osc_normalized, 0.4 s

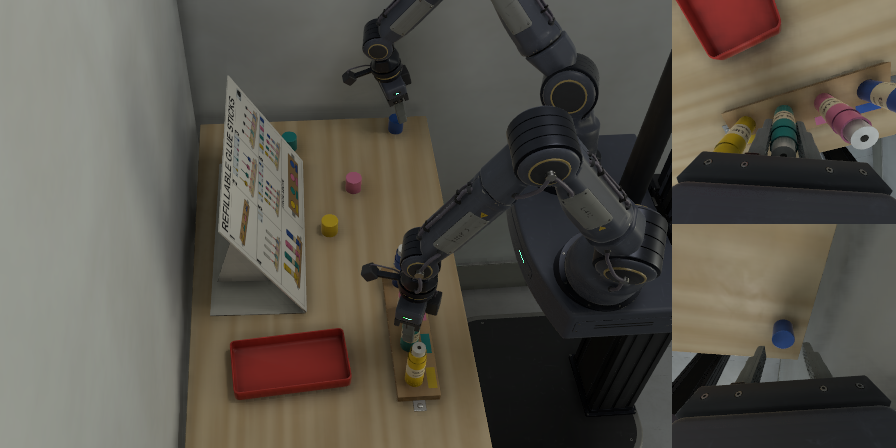R 363 -422 64, -26 -5 -97, 20 -98 0, 52. L 413 191 78, 0 0 -100, -39 -92 0, 33. Base. Camera 636 1059 1430, -6 -64 -77, -100 8 1

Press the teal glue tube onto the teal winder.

[0.001, 0.004, -0.254, 0.000, 0.000, 0.000, 0.05, 0.005, 0.001, 0.044, 0.002, 0.003, 0.000, 1.00, 0.000, 0.000, 0.000]
